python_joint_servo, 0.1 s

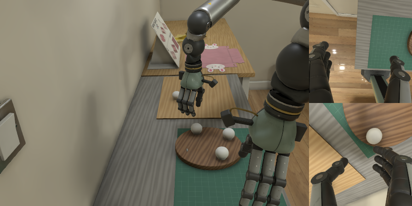R joints 105 25 -119 87 -68 14 93, 588 -166 101, 1 0 -100, 53 85 1, 57, tips 0 -37 145, 23 35 147, 0 38 147, -23 35 147. L joints 140 65 -134 125 -72 6 -125, 485 345 222, 26 -1 -97, 0 -100 1, 126, tips 0 76 145, 23 -74 147, 0 -74 147, -23 -74 147. Torso joints 720. Base. Camera 599 802 617, 12 -88 -45, -99 -10 -7
right.servo_j([1.831, 0.444, -2.076, 1.519, -1.179, 0.244, 1.630])
right.gripper.move(0.057)
right.move_thumb(0.000, -0.037, 0.145)
right.move_index(0.023, 0.035, 0.147)
right.move_middle(0.000, 0.038, 0.147)
right.move_ring(-0.023, 0.035, 0.147)
left.servo_j([2.451, 1.131, -2.339, 2.177, -1.258, 0.097, -2.180])
left.gripper.move(0.126)
left.move_thumb(0.000, 0.076, 0.145)
left.move_index(0.023, -0.074, 0.147)
left.move_middle(0.000, -0.074, 0.147)
left.move_ring(-0.023, -0.074, 0.147)
torso.move(0.720)
base.move(0.000, 0.000, 0.000)

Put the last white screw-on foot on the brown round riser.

right.servo_j([1.866, 0.477, -2.157, 1.494, -1.136, 0.285, 1.123])
right.gripper.move(0.054)
right.move_index(0.023, 0.035, 0.146)
right.move_middle(0.000, 0.035, 0.147)
right.move_ring(-0.023, 0.036, 0.147)
left.servo_j([2.450, 1.133, -2.340, 2.178, -1.257, 0.095, -2.181])
